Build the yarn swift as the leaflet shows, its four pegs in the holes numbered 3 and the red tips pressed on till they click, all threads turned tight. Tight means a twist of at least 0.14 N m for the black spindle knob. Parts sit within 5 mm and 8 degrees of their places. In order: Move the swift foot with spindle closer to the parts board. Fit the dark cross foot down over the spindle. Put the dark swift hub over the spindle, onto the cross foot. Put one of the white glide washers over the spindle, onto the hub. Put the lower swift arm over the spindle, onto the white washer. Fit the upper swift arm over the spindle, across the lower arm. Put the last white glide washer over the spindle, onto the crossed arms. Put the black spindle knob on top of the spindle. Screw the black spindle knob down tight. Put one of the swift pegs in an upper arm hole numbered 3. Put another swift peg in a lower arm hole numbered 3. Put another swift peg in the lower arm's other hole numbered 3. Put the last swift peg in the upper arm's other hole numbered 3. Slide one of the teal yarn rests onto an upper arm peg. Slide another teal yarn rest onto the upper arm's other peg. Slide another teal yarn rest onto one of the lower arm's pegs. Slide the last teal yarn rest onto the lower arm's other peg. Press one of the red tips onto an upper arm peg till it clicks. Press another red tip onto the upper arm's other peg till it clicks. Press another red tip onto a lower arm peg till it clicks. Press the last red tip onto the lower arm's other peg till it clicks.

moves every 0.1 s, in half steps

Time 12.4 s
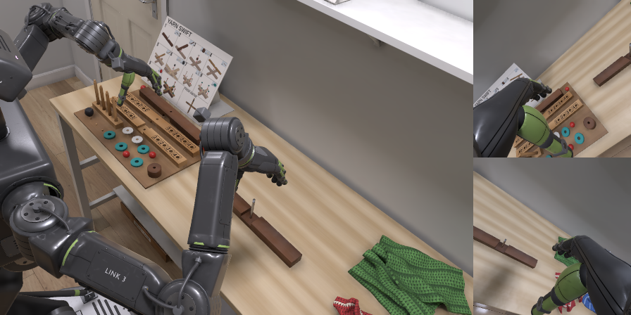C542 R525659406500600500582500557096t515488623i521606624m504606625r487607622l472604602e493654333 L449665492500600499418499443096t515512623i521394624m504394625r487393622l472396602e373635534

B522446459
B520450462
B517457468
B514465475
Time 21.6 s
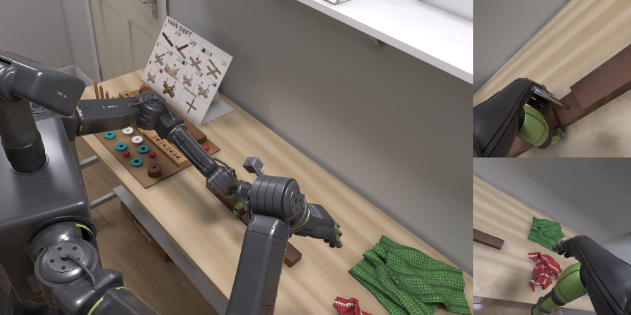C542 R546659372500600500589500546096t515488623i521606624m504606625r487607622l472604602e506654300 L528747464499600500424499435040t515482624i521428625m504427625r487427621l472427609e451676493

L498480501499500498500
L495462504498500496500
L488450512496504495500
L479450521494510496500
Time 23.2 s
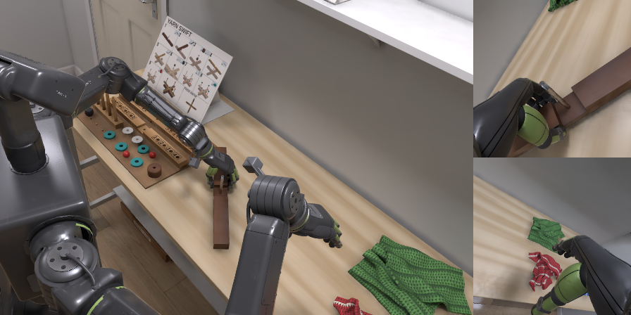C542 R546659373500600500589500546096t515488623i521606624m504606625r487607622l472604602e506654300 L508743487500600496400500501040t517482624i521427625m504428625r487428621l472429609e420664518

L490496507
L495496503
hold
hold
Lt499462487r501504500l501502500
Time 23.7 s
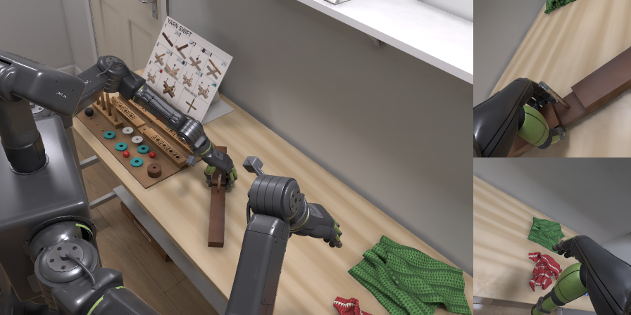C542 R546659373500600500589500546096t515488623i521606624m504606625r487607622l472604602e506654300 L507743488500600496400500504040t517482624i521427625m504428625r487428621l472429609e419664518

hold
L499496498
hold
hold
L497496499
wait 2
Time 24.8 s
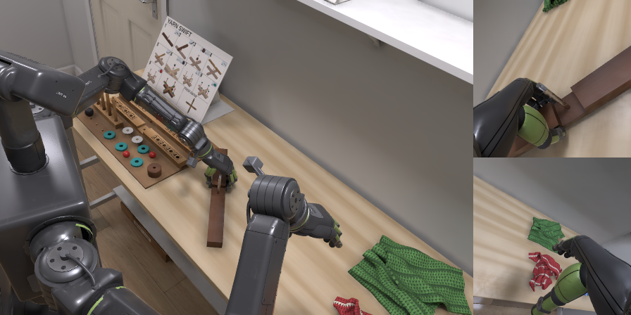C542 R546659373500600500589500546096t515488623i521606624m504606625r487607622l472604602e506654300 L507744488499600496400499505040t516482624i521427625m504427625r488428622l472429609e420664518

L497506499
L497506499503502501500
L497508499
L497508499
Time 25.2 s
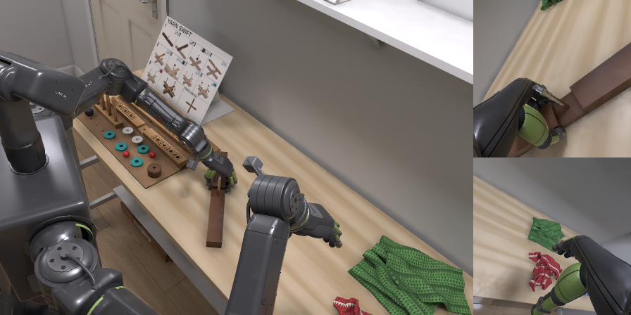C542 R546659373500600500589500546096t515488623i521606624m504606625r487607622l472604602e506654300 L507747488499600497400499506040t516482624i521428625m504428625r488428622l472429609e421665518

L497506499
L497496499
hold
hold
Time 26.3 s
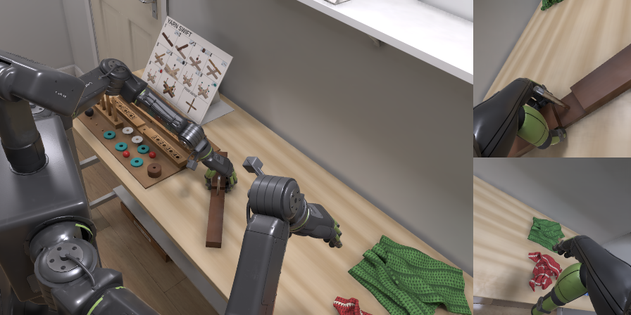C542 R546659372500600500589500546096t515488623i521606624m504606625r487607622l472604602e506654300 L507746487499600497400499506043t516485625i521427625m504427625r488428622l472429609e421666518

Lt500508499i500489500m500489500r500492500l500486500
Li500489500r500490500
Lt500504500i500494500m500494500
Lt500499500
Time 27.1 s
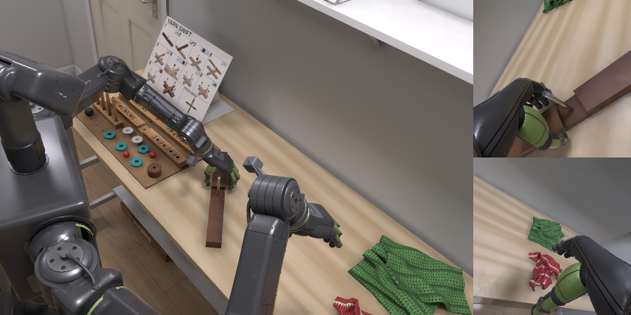C542 R546659373500600500589500546096t515488623i521606624m504606625r487607622l472604602e506654300 L507741487499600497400499506060t515491625i521415625m504416625r487416622l472413609e419663518

L498404501
Re499500503 L496394502e485446507
L486404517500496500500t500502500i500498500m500498500r500497500l500498500e475450507
L470430545500490500500
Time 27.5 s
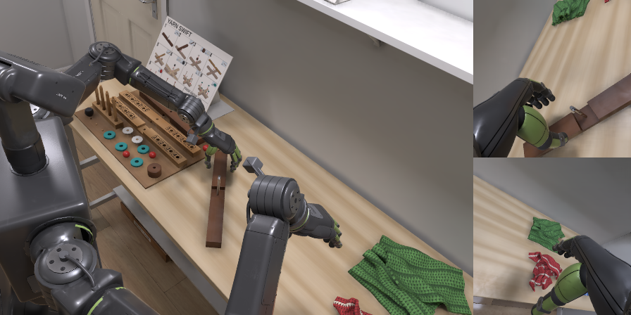C542 R546659372500600500589500546096t515488623i521606624m504606625r487607622l472604602e506654300 L506720489499600497400499504061t515491625i521415625m504416625r487415622l472413609e415653520

L457462573500484500500m500498500
L446494589501480502500
L443508595501478502500
L441514596500478500500
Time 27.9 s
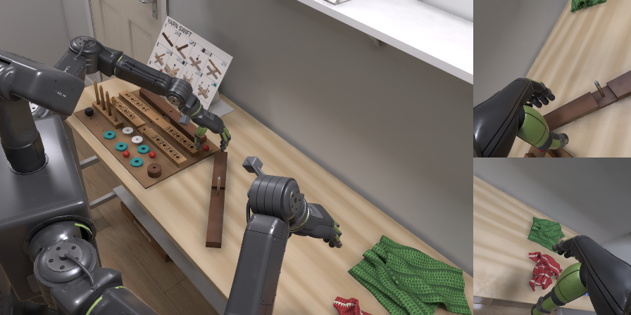C542 R546659373500600500589500546096t515488623i521606624m504606625r487607622l472604602e506653300 L496717506499600497400499490064t515493625i521414625m504414625r487413622l472411609e400652523

L443514595502480499500e437502503
L443512595503480501500
L444510592501478502500
L442512593500478500500
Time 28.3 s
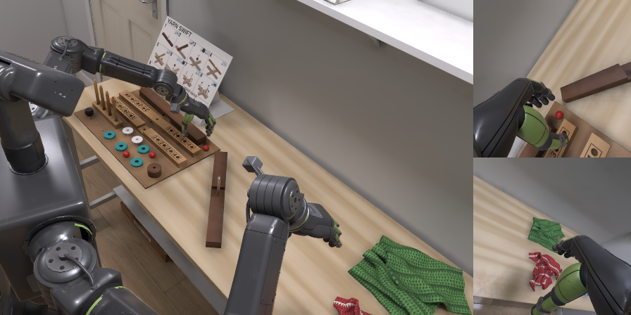C542 R546659373500600500589500546096t515488623i521606624m504606625r487607622l472604602e506653300 L484720527499600498403499475064t515493625i521414625m504414625r487413622l472411609e387654523

L443514595502478499500
L442514593503478501500
L444512592501480502500
L442510593500480500500
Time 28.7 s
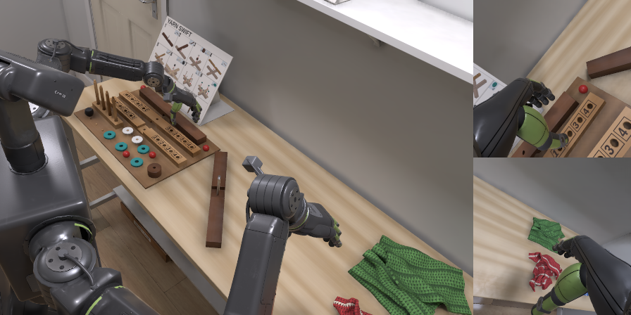C542 R545659373500600500589500546096t515488623i521606624m504606625r487607622l472604602e506653300 L472723547500600498408499460064t515493625i521414625m504414625r487413622l472411609e379656522

L444510592502478499500
L443512591502478499500
L444512592502478499500e496500500
Re502504504 L444512592503478501500e504498500
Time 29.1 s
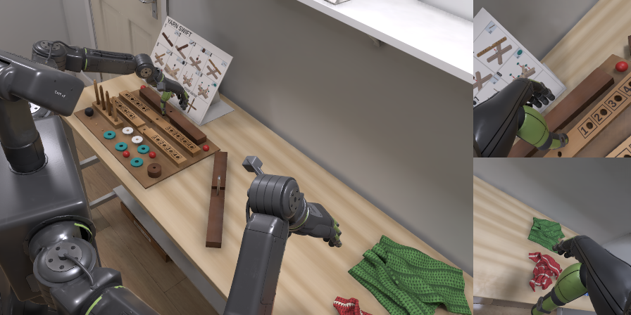C542 R545659373500600500589500546096t515488623i521606624m504606625r487607622l472604602e506653300 L459726568500600498416499445064t515493625i521414625m504414625r487413622l472411609e375657522

L447510586503480501500e510502502
L451510580502482499500e515508504
L460508565502486499500e518506505
L472504544500490500500
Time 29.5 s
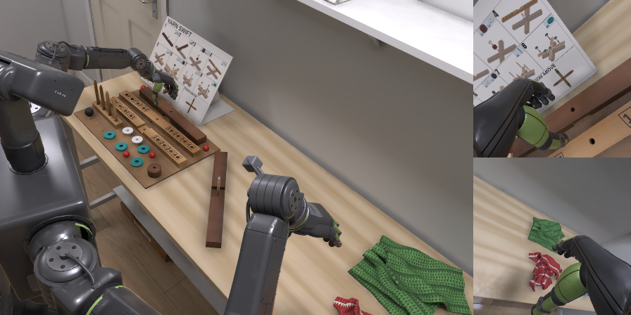C542 R545659373500600500589500546096t515488623i521606624m504606625r487607622l472604602e507654300 L449729586501600499424500435064t515493625i521414625m504414625r487413622l472411609e378658522

L482500524500492500500
L493498508
L500496500503500501500
hold
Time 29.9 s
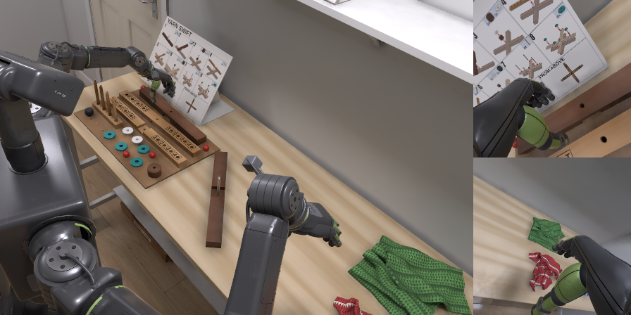C542 R545659373500600500589500546096t515488623i521606624m504606625r487607622l472604602e507654300 L447730589500600499427500432064t515493625i521414625m504414625r487413622l472411609e379658522

hold
L504506498501500497500t500497500i500505500m500505500r500504500l501504500
L508516498
L512526497501500497500r500504500l500504500
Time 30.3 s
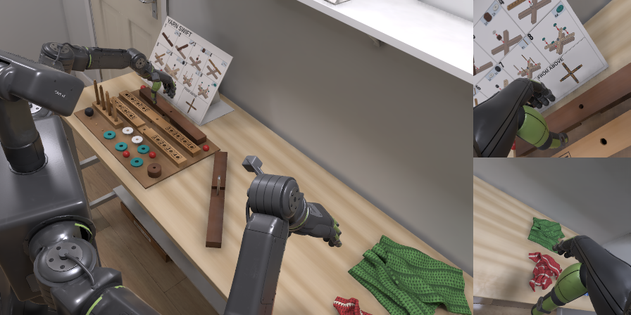C542 R545659373500600500589500546096t515488623i521606624m504606625r487607622l472604602e507654300 L448731589501600500426501432059t515491625i521417625m504417625r487416622l473415610e380659523

L512532497503502497500t500497500r500503500
L505534497
L503534497t500495500i500504500m500502500
L499530498t499499500i500501500m500500499
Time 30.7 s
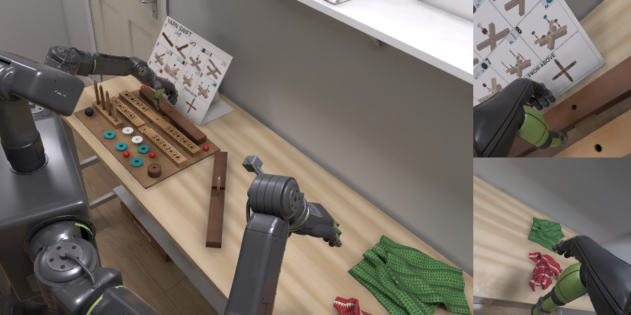C542 R545659373500600500589500546096t515488623i521606624m504606625r487607622l472604602e507654300 L450739589503600501426503433054t516488625i521419625m504419625r487418622l472416610e383662523

L499524498t500493499i500504500m500502500
L501516497t500501500i500498500m500499500
L498510496
Lt500503500
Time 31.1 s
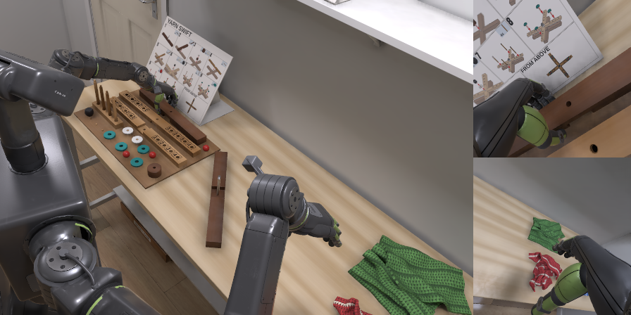C542 R545659373500600500589500546096t515488623i521606624m504606625r487607622l472604602e507654300 L450744589503600501426503433052t515486625i521420625m504419625r487418622l472416610e385664523

hold
L499498498t500495500i500505500m500505500r500505500l500504500
hold
Li500505500m500505500r500505500
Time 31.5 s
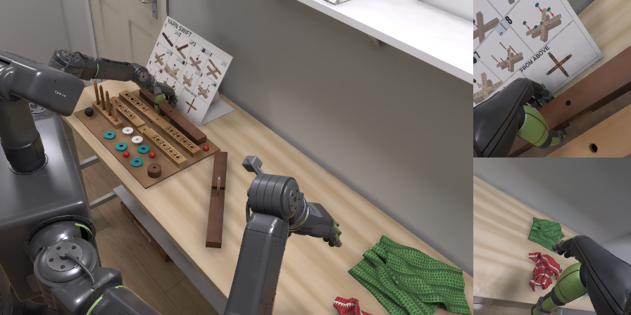C542 R545659373500600500589500546096t515488623i521606624m504606625r487607622l472604602e507654300 L450744589502600501426503433047t515484625i521422626m504423625r487422622l472419610e385664523

Lt500500499i500505500m500505500r500506500l500504500
Li500505500m500505500r500506500
Lt500501500i500505500m500502500r500506500l500504500
Lt501485498i500506499m500502499r500502499l500506500
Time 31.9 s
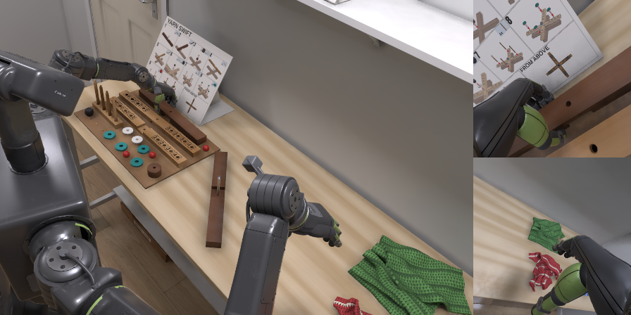C542 R546659373500600500589500546096t515488623i521606624m504606625r487607622l472604602e507654300 L450744590503600501426503433044t515486624i521427626m504427625r487428622l472423610e385664523

Lt502469493i499511497m500504498r500503499
Lt503458487i499517495m500509497r500505499
Lt503461487r500505499
Lt503461487i500520495m501512497
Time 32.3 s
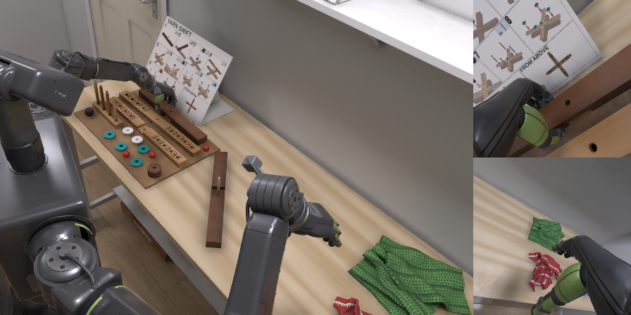C542 R545659373500600500589500546096t515488623i521606624m504606625r487607622l472604602e507654300 L450744589502600501426503433040t516482624i520427625m504426625r487427622l472427610e385664523

Lr501506498
Li500521494
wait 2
L501494497
L502494495
hold
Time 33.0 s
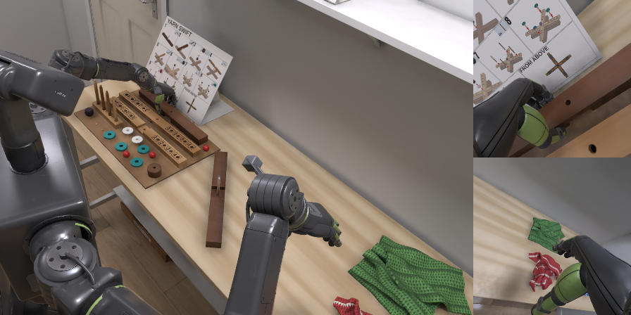C542 R545659373500600500589500546096t515488623i521606624m504606625r487607622l472604602e507654300 L450744589502600501426502433040t516482624i521427625m504427625r488427621l472427610e385664523

L499494498
hold
Lr500504499l501502499
L499486498499500498500
L499468498
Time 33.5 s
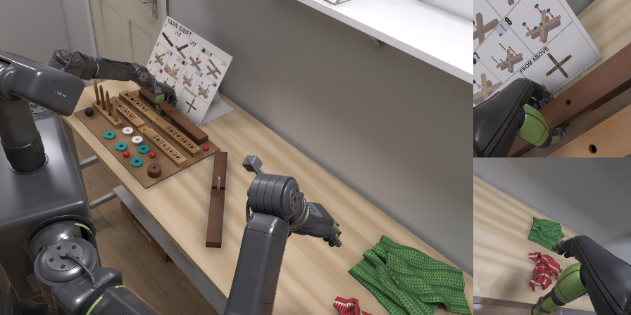C542 R545659373500600500589500546096t515488623i521606624m504606625r487607622l472604602e507654300 L450743589503600501426503433040t516482624i521427625m504427625r487427621l473428609e385664523

L499442494496500495500
L503416488493498494500
L511410466494494496500
L525424440497488497500
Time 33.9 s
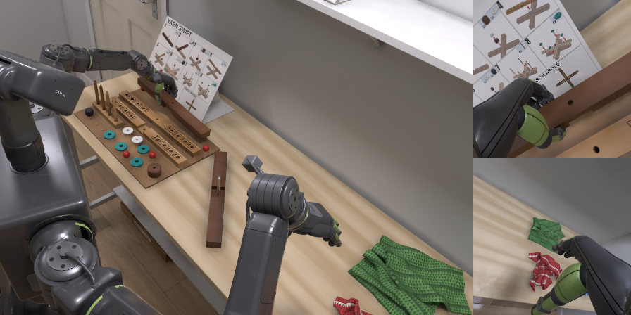C542 R545659373500600500589500546096t515488623i521606624m504606625r487607622l472604602e506654300 L451731588506600498427503432040t517482624i521427625m504427625r487428621l473428609e378659522

L533436419499482498500
L538444410500480500500
L540450406500480500500t500461487m500511497l499502500
L541458404499482498500e501488497
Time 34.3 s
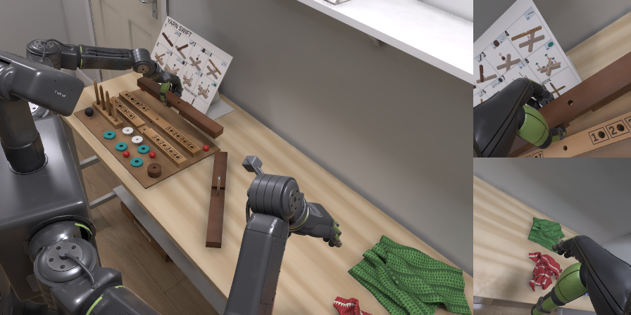C542 R545659373500600500589500546096t515488623i521606624m504606625r487607622l472604602e507654300 L459718567506600498437502423040t517482624i521427625m504427625r487428621l473428609e372656521

L544464400499482498500e516486501
L545472398499480498500e529486506
L544480396499478498500
L546484395499476498500
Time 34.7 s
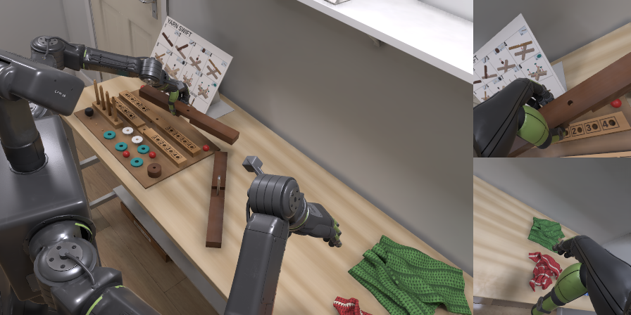C542 R546659373500600500589500546096t515488623i521606624m504606625r487607622l472604602e507654300 L469713546507600499449503414040t516482624i521427625m504427625r487428621l472428609e377653522

L545490393498476501500
L545496393498478501500
L545496393499480498500e593484501
L544496396499480498500e603486494
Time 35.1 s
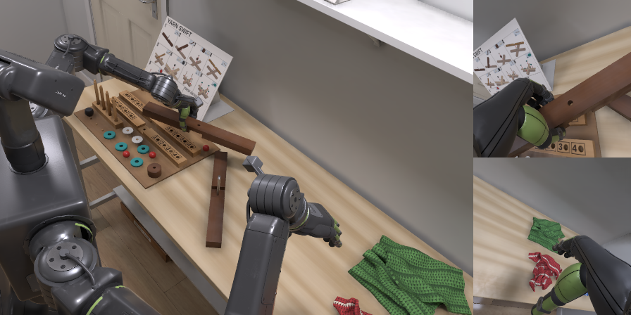C542 R546659373500600500589500546096t515488623i521606624m504606625r487607622l472604602e507654300 L478712524506600500464502407040t516482624i521427625m504427625r487428621l472428609e394651523

L543496394497480499500e608486485
Re500500500 L544498391497480499500
L542498395498478501500
L544494396499474498500
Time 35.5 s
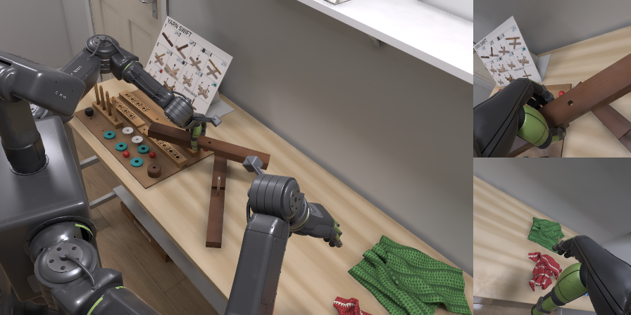C542 R546659373500600500589499546096t515488623i521606624m504606625r487607622l472604602e506654300 L488712502506600501479502402040t516482624i521427625m504427625r487427621l472428609e419648519

L538506401497474499500
L536508411497480499500
L527512430499490498500e574498450
L515518456499496498500e546486466
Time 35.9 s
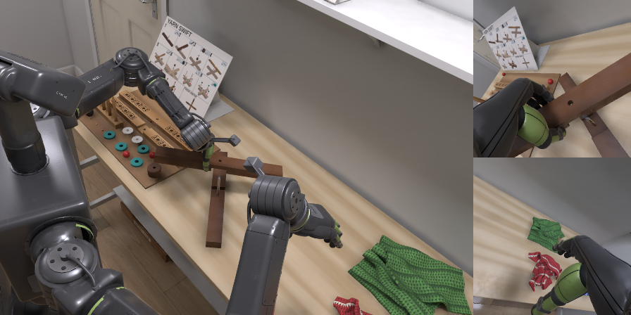C542 R546659372500600500589500546096t515488623i521606624m504606625r487607622l472604602e506654300 L496714483505600502494502400040t516482624i521427625m504427625r487427621l472428609e439650508

L506516480
hold
L498500501
hold
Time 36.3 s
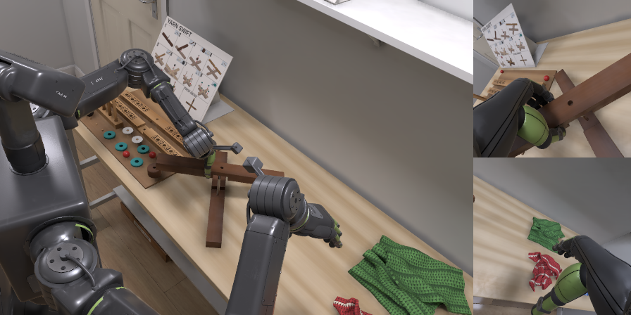C542 R546659373500600500589500546096t515488623i521606624m504606625r487607622l472604602e506654300 L497717480506600501495501400040t516482624i521427625m504427625r487427621l472428609e442649506

hold
hold
L496496502
L495496504
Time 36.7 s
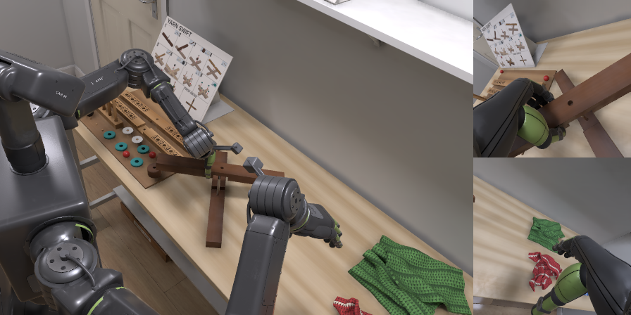C542 R546659372500600500589500546096t515488623i521606624m504606625r487607622l472604602e506654300 L497717480506600501494501400040t516482624i521427625m504427625r487427621l472428609e442649506

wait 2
L496496502
Lt500461486l500503500
hold
L496500500501500497500
